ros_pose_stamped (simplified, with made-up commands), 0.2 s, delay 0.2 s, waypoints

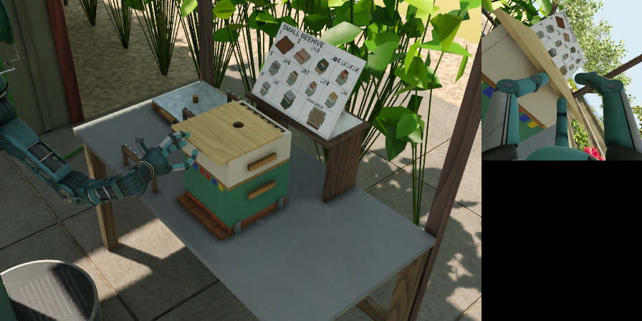R 556 -384 339, 99 7 15, -1 -87 49, 50, tips 0 -33 152, 28 16 153, -29 17 153. Base. Camera -105 -1653 1360, 45 66 -61, 83 -56 1
pose: {position: {x: 0.5561, y: -0.3844, z: 0.3392}, orientation: {x: 0.623, y: 0.191, z: 0.741, w: 0.167}}
gripper: {position: 0.0497}
thumb: {thumb_x: 0.0000, thumb_y: -0.0332, thumb_z: 0.1525}
index: {index_x: 0.0285, index_y: 0.0164, index_z: 0.1528}
middle: {middle_x: -0.0289, middle_y: 0.0167, middle_z: 0.1526}
base: {forward: 0.0000, left: 0.0000, turn_left: 0.000}

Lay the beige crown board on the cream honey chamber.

pose: {position: {x: 0.5674, y: -0.3853, z: 0.3437}, orientation: {x: 0.614, y: 0.192, z: 0.747, w: 0.165}}
gripper: {position: 0.0495}
thumb: {thumb_x: 0.0000, thumb_y: -0.0329, thumb_z: 0.1524}
index: {index_x: 0.0287, index_y: 0.0163, index_z: 0.1527}
middle: {middle_x: -0.0284, middle_y: 0.0166, middle_z: 0.1525}
base: {forward: 0.0003, left: 0.0000, turn_left: 0.000}
